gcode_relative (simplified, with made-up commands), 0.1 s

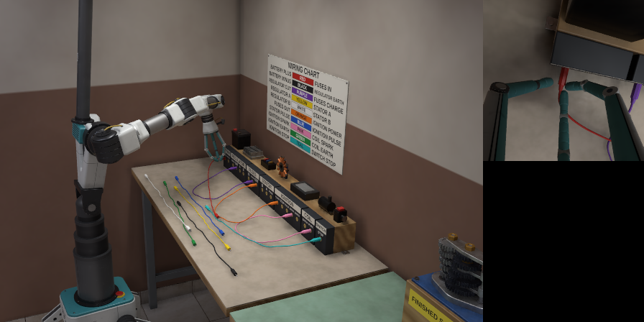R 697 173 54, 21 -12 -97, -38 -93 3, 17, tips 0 -27 200, 8 5 200, -7 5 200. Base. Camera -429 -2183 997, 44 83 -34, 88 -47 0

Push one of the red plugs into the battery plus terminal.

G91 G1 X-8.6 Y-2.9 Z10.2 A-0.2 B-0.8 C3.3 S17.7
